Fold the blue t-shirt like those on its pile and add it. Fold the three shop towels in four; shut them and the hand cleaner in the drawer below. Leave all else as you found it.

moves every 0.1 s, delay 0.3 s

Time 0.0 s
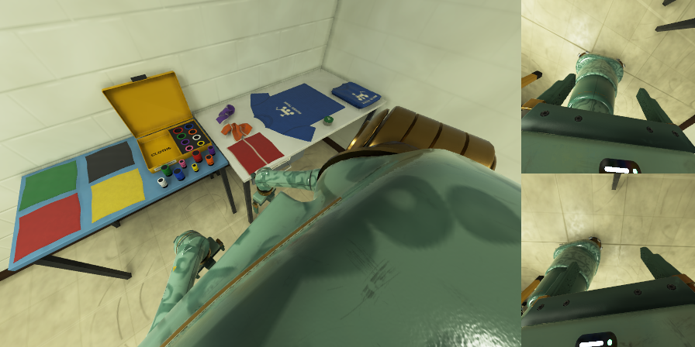C553 R504696348500600500565500576110e558602317 L453681280500600501565499576110e450612208 E450554

hold
E490494
E465478
E431458
E401440
E388431
E394435
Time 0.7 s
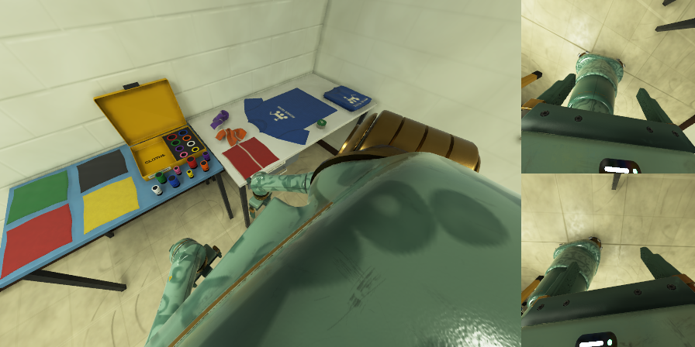C549 R491697346500600500556500583110e548604322 L448683274500600501556499583110e453613202 E444550

E419450
hold
hold
hold
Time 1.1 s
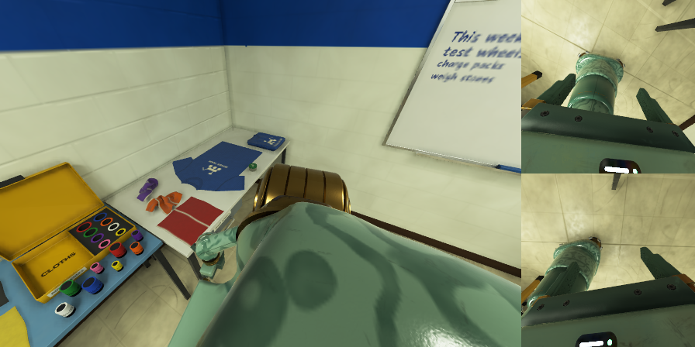C534 R442703329500600500516500599110e504609331 L434689245500600501515499599110e469619182 E418534

hold
hold
hold
hold
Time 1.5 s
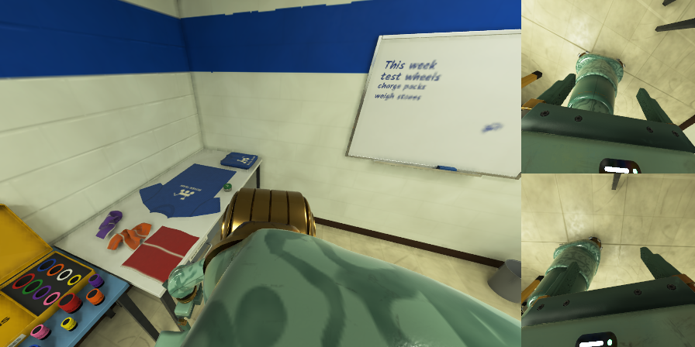C531 R435704325500600500508500600110e496610331 L433690240500600501508499600110e472620180 E414532

R499497499500497500500 L499498494500503500500
R499493498500493500496 L497495487500507500496
R498489496500489500500 L495493479500511500500
R497487495500486500497 L494491475500513500497
R496485495500485500500 L493490472500515500500
R496485495500485500497 L493490471500515499497
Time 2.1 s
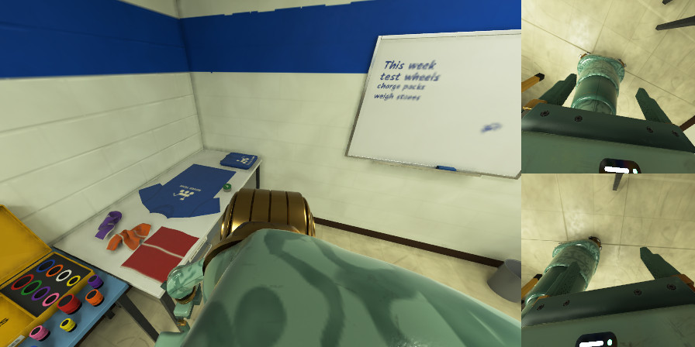C531 R435702324500600500502500600106e496610332 L432688236500600501515499599106e472621175 E414532

R496485496500485500500 L493490471500515499500
R496486495500484500497 L493491472499515500497
R497485495500484499500 L493491472499515500500
R496485495500485499500 L493490471500515500500
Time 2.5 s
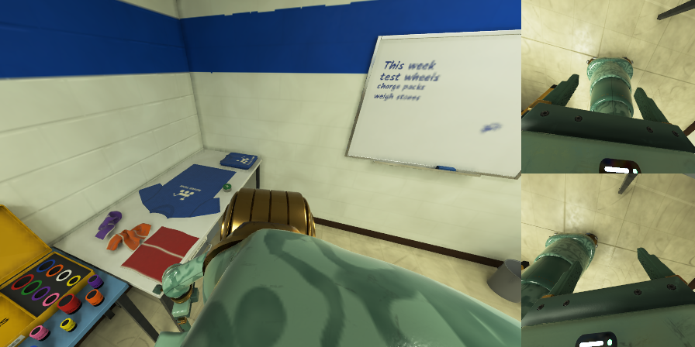C531 R433696322499600500480500598100e496607335 L429684224500600501535499594100e471621164 E414532

R496485496500485500500 L493490470500515500500
R496486495500485500494 L493490471500515499494e492492472
R496485495500484500500 L493490471499516499500
R496485495500485500500 L492490471499515500500
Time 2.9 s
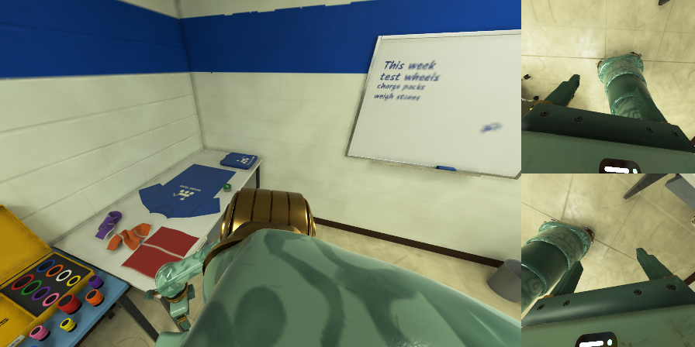C531 R431690320500600501459499591097e494605338 L426680213499600501555499584097e470619153 E414532

R496485495499485500500 L493490471500515500500
R497485495499484500495 L493490471500515500495
R497485496500484500500 L493490472500515500500
R496485496500485500497 L493490471500515499497
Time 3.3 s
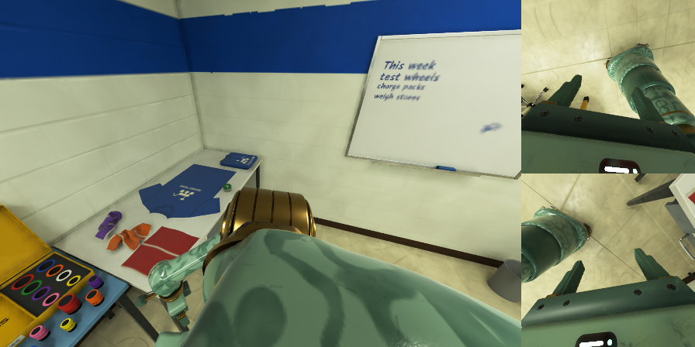C531 R430684318499600501439499579091e493602341 L423676201500600500572500569091e467615142 E414532

R496485495500485499500 L493490471500515499500
R496485495500485499497 L493490471500515500497
R496485495500485500500 L493490471500515500500
R496486495500485500497 L493490471500515500497
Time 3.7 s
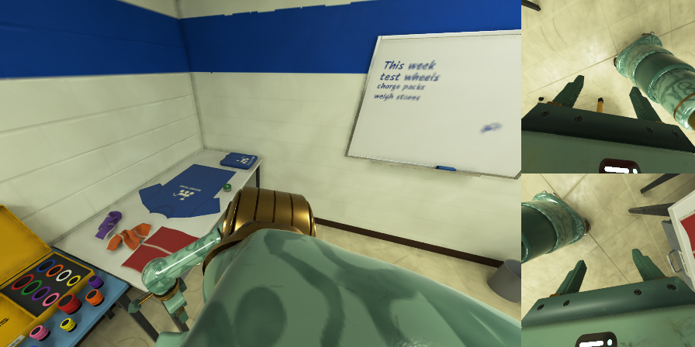C531 R428678316499600500423500564083e491600343 L420672189500600500586500551083e466610131 E414532

R497486495500484500500 L493490472500515500500
R496485495500484500497 L493490472499515500497
R496485495500485500500 L493490471500515500500
R496485495500485500500 L493490471500515500500
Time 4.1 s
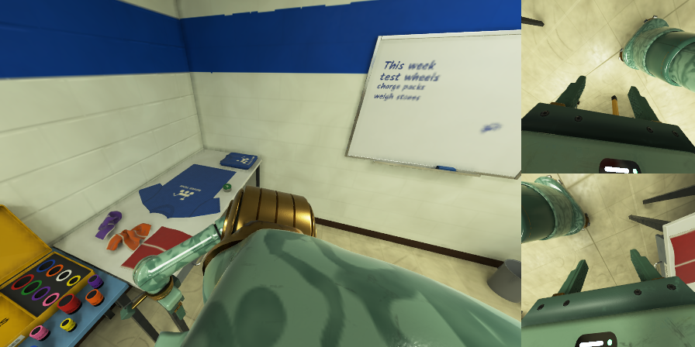C531 R426672314500600500411500545077e489598344 L417668177500600501595500531077e466604122 E414532

R496485495500485500500 L493490471500515499500
R496486496500485500496 L493490473500515500496
R497488496500488500500 L495492478500512500500
R498491497500491499500 L497494483500509500500
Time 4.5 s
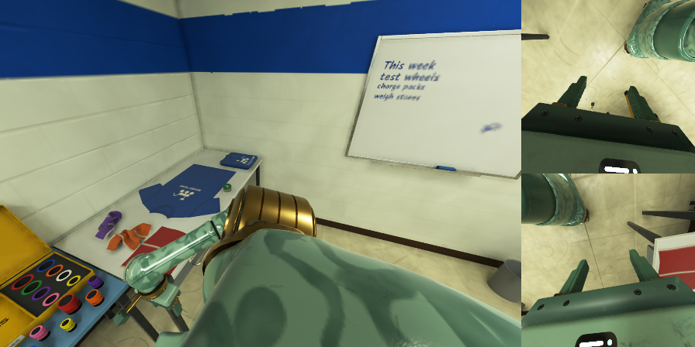C531 R425666312500600500403500524074e487596346 L414664165500600500600500509074e466597114 E414532

R499495499500495499500 L498496491
hold
L500500500
hold
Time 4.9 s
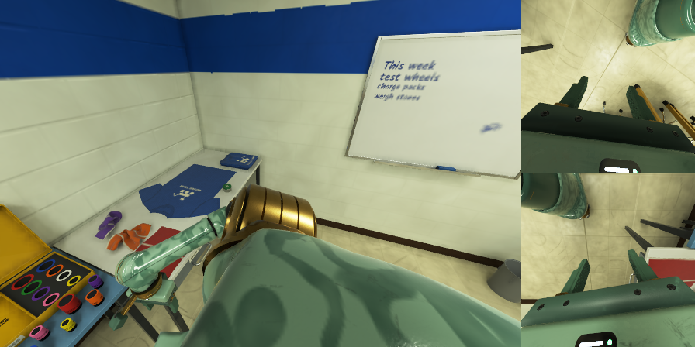C531 R423661311500600500400500508070e485594346 L412661156500600500600500493070e467593110 E414532

hold
B500499500
B500496499
B500493499
B500490499
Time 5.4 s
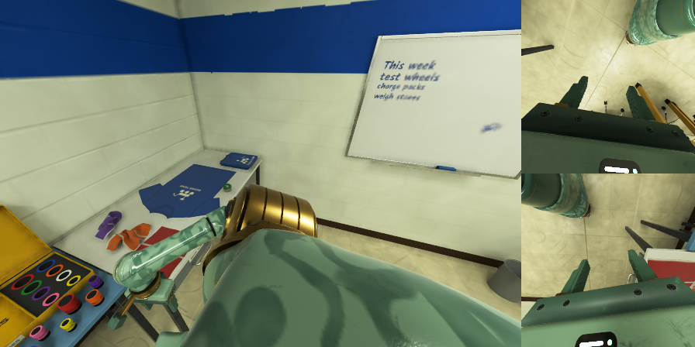C531 R423661311500600500400500507070e485594346 L412661156500600500600500493070e467593110 E414532

B500487498
B501484497
B501481497
B500479497
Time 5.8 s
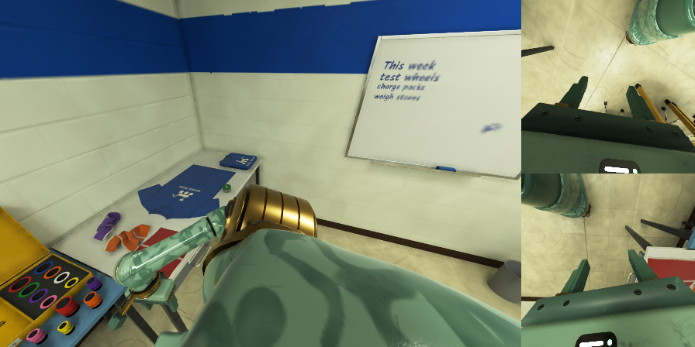C531 R423661311500600501400500507070e485594347 L412661156500600500600500493070e467593111 E414532

B500476497
B501473496
B501470495
B500468495
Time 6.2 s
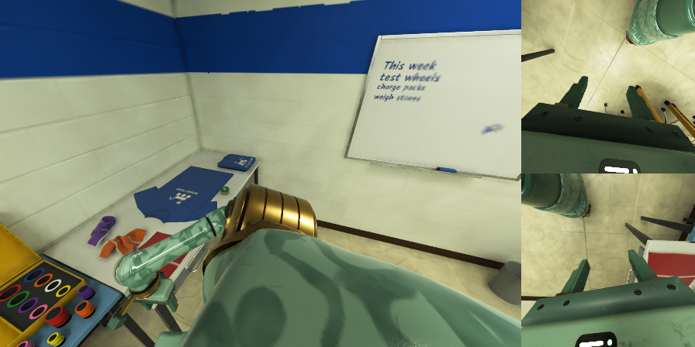C531 R423661311500600501400500507070e485594348 L412661156500600500600500493070e467593112 E414532

B500465495
B501463495
B501460494
B501458494
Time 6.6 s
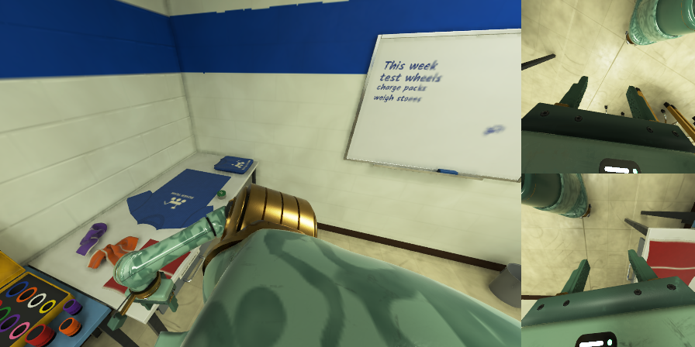C531 R423661311500600500400500507070e485594348 L412661156500600500600500493070e467593112 E414532

B501456493
B501454493
B501452493
B501450493
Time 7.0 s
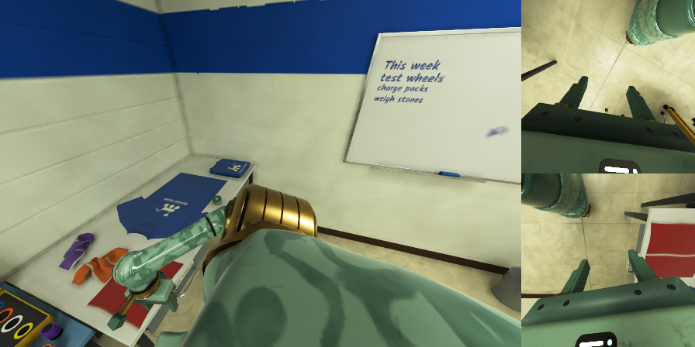C531 R423661311500600501400500507070e485594349 L412661156500600500600500493070e467593113 E414532

B501448492
L500499501 B501448492
B501446492
B500445492
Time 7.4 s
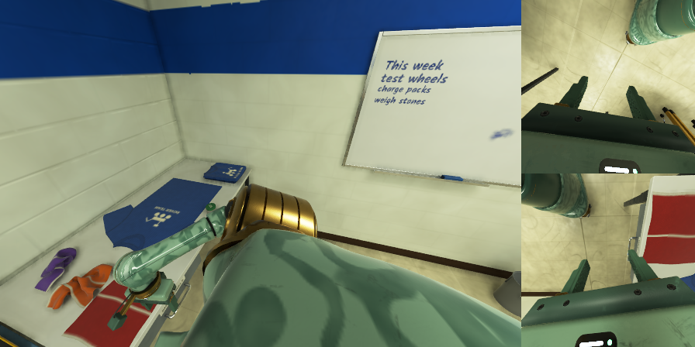C531 R423661311500600501400500507070e485594349 L412661156500600500600500493070e466593113 E414532

B500443491
B501442491
B501442491
B501441492
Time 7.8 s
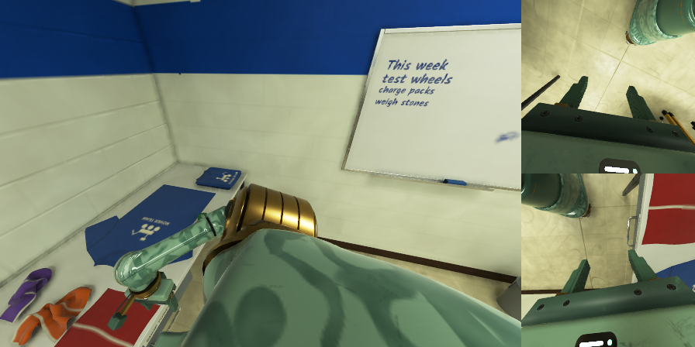C531 R423661311500600501400500507070e486594350 L412661156500600500600500493070e467593114 E414532

B501440491
B501439491
B501440491
B501439491
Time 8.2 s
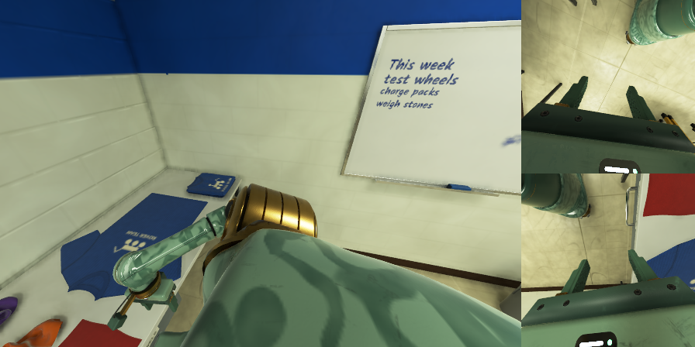C531 R423661311500600501400500507070e486594350 L412661156500600500600500493070e466593114 E414532

B501440491
B501440491
B501440491
B501441491
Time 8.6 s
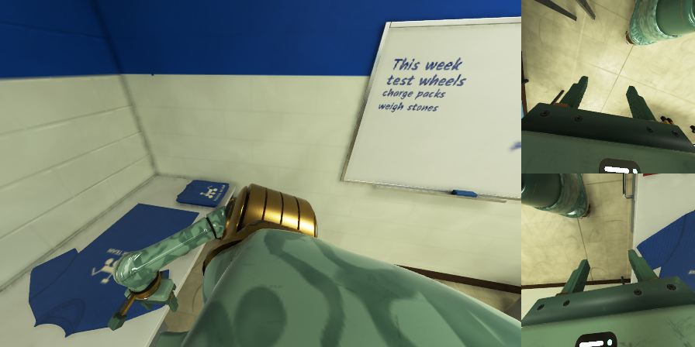C531 R423661311500600500400500507070e485594349 L412661156500600500600500493070e466593113 E414532

B501441491
B501441491
B501442492
B501444492
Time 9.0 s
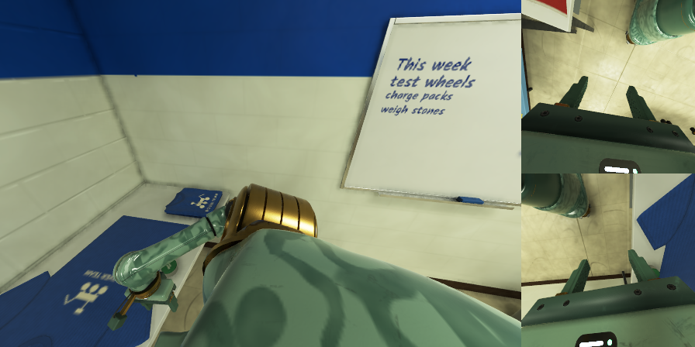C531 R423661311500600500400500507070e485594349 L412661156500600500600500493070e466593113 E414532

B501445492
B501446492
B501448492
B501450492
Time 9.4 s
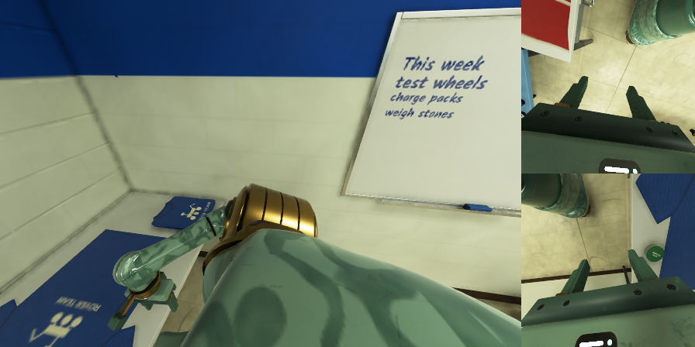C531 R423661311500600500400500507070e485594349 L412661156500600500600500493070e466593113 E414532

B501451493
B500452493
B500455493
B501457493
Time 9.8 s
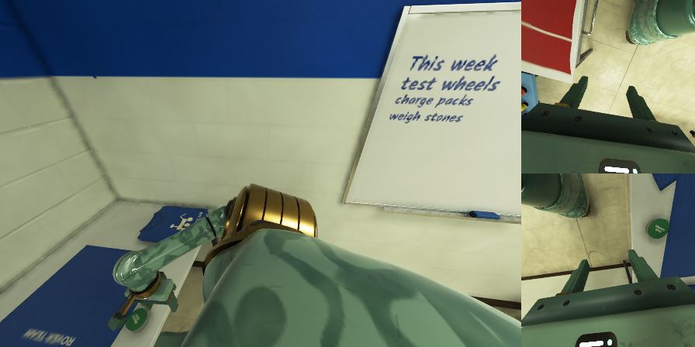C531 R423661311500600500400500507070e485594349 L412661156500600500600500493070e466593113 E414532

B501459494
B501462495
B501464495
B501466495
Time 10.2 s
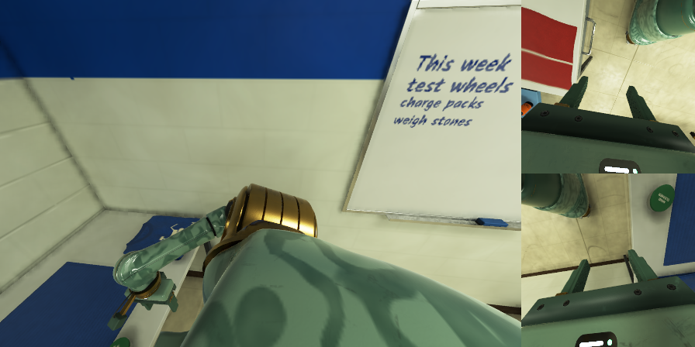C531 R423661310500600500400500507070e485594348 L411661156500600500600500493070e466593112 E414532

B500469495
B500471495
B501473496
B501476497
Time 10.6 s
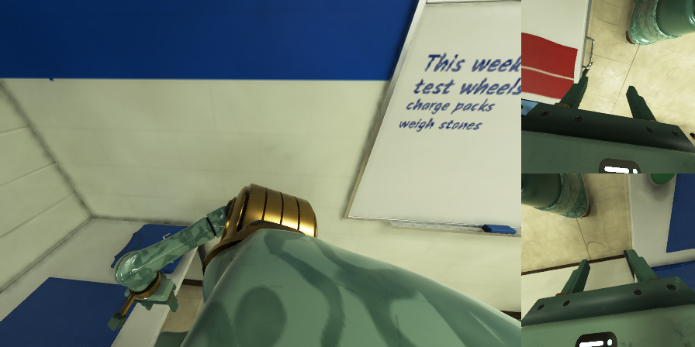C531 R423661311500600500400500507070e485594348 L412661156500600500600500493070e466593111 E414532

B500480497
B500482497
B500485498
B500488498
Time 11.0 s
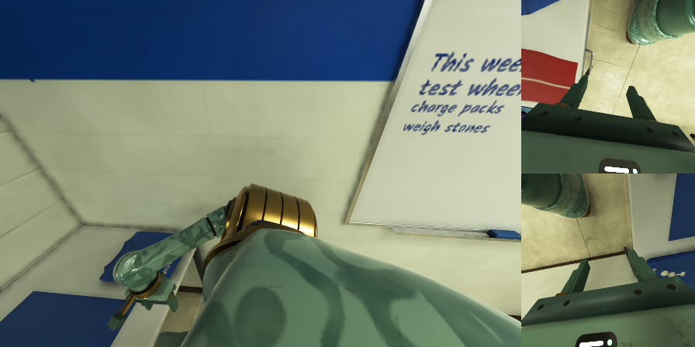C531 R423661310500600500400500507070e485594347 L412661156500600500600500493070e467593111 E414532

B500491498
B501494499
hold
hold
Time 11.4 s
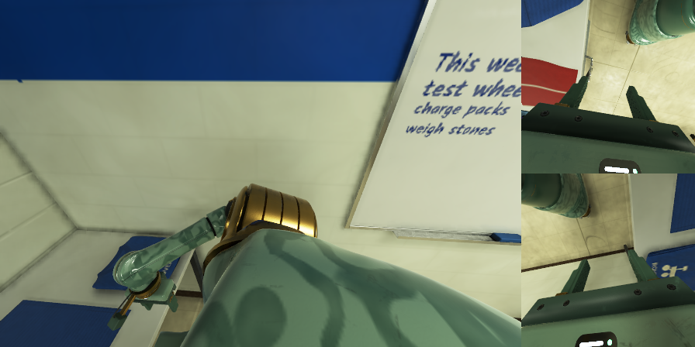C531 R423661310500600500400500507070e485594346 L412661156500600500600500493070e466593110 E414532

hold
hold
hold
hold
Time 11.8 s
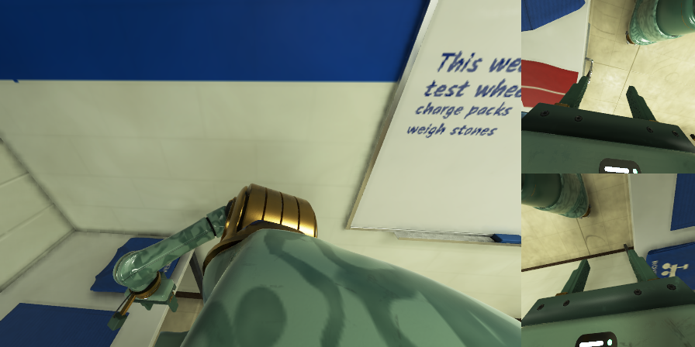C531 R423661311500600500400500507070e485594346 L412661156500600500600500493070e467593110 E414532

hold
hold
E508502
E529506
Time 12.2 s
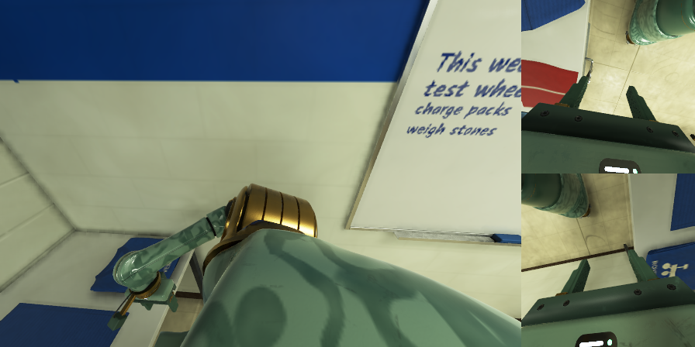C531 R423661311500600500400500507070e485594346 L412661156500600500600500493070e467593110 E414532

E559512
E592518
E621524
E644529
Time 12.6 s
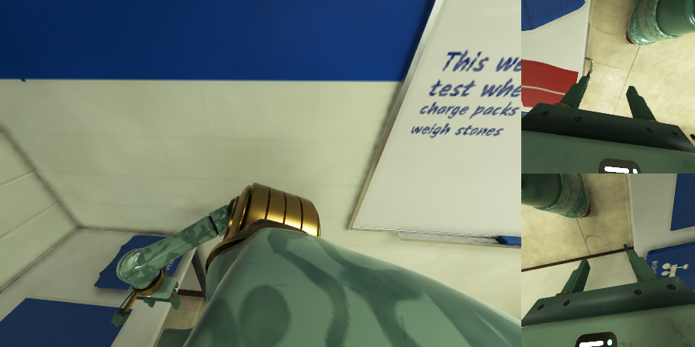C532 R428661315500600500401500513070e492594347 L408661161500600500599500487070e460593112 E418532

E658532
E663533
E660532
E647529
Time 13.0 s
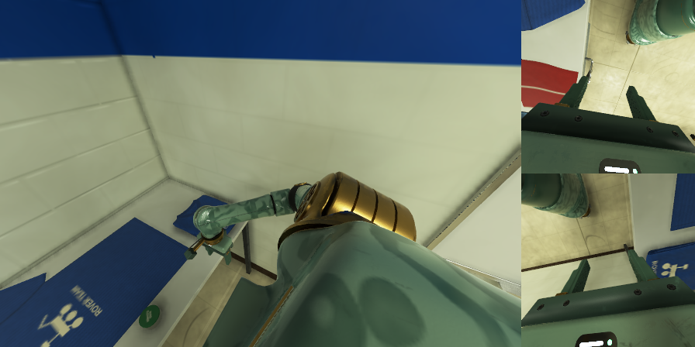C538 R480658339501600500419500559070e551592337 L387658214500600500581500441070e410591146 E446538

E625525
E595519
E561512
hold
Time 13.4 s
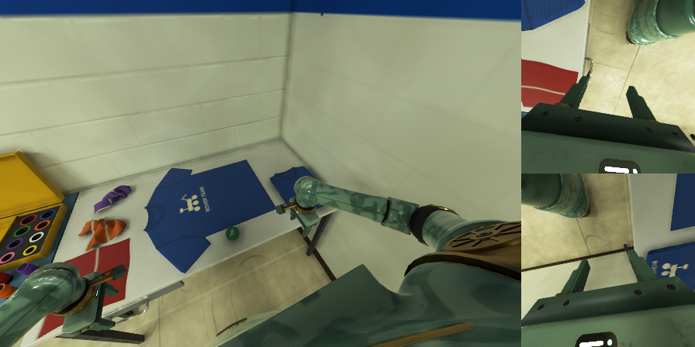C545 R552656329501600500473500596070e607589284 L403656287500600500528500404070e379588220 E484546

hold
hold
hold
hold
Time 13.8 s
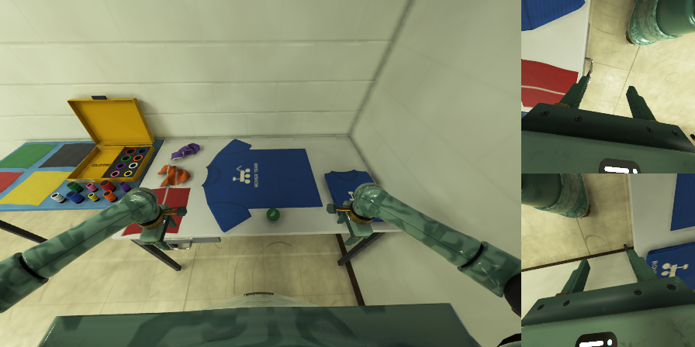C548 R577654312501600500499500600070e617588254 L422654311500600500501500400070e381587253 E500549

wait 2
B502499500
B506499500
B512498500
B518496500
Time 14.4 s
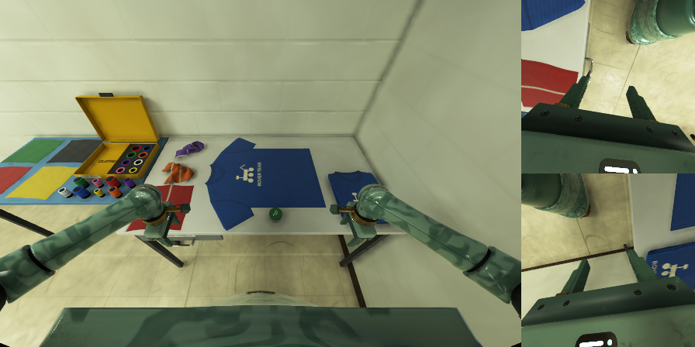C548 R578654312501600500500500600070e618588253 L423654312500600500501500400070e381587254 E500549

B523495500
B527495499
B529494499
B531494499
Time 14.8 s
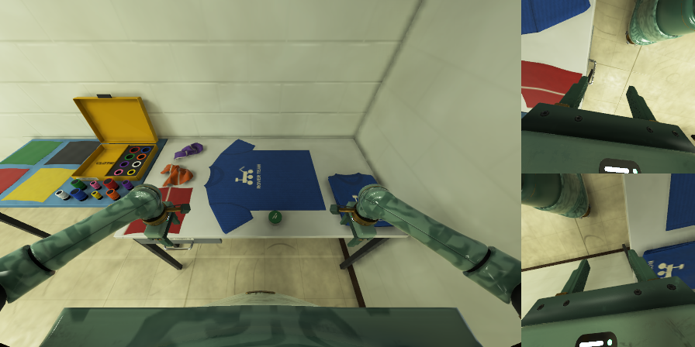C548 R578654312501600500500500600070e618588253 L423654312500600500501500400070e381587254 E500549

B530494500
B529494500
B526494500
B523495499
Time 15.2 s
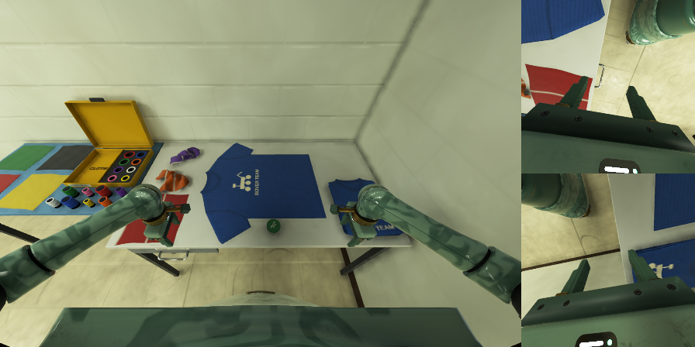C548 R578654312501600500500500600070e618588253 L422654312500600500501500400070e381587254 E500549

B518497500
B512498500
hold
hold
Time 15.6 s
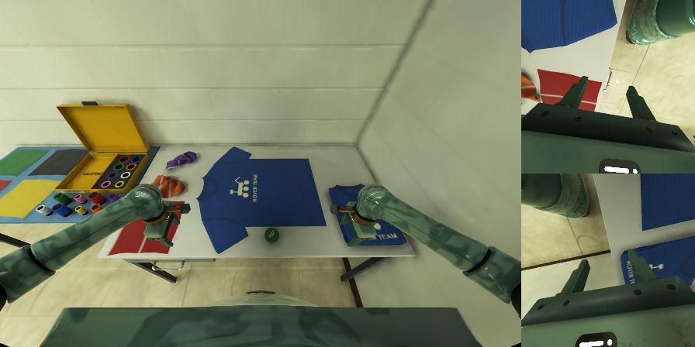C549 R577655311500600499500501600070e617588252 L422654312500600500501500400070e380587253 E500549

hold
hold
hold
hold
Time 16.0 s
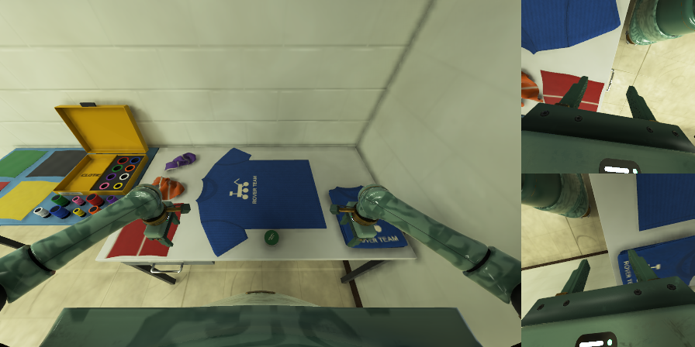C548 R578654312500600500500500600070e618588253 L422654312500600500501500400070e381587254 E500549

R500499500e502502501 L500499500e498502501
Re503504501 Le498504501
Re503505501 Le497505501
Re503504501 Le497504501
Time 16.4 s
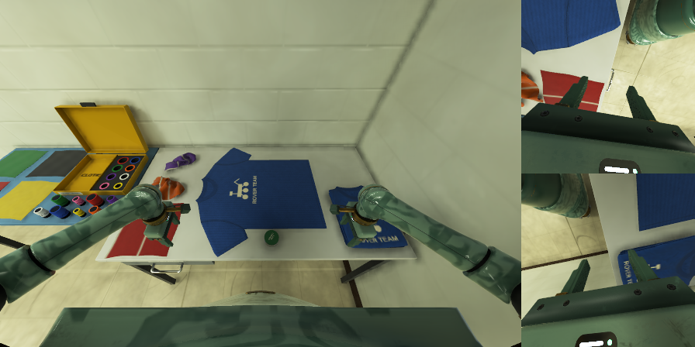C548 R578654312501600500500500600070e618587253 L422654312500600500501500400070e381586253 E500549

Re503505502 Le497505501
Re503506502 Le497506502
Re504507502 Le496507502
Re505507502 Le496507502
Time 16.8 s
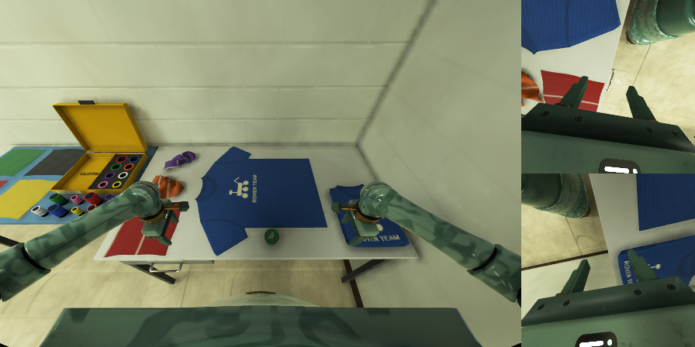C548 R577650311500600500500500600070e619586253 L422650312500600500501500400070e379585254 E500549

Re505508503 Le496508503
R500499500e505509503 L500499500e495508503
Re505509503 Le495509503
Re505509504 Le495509504
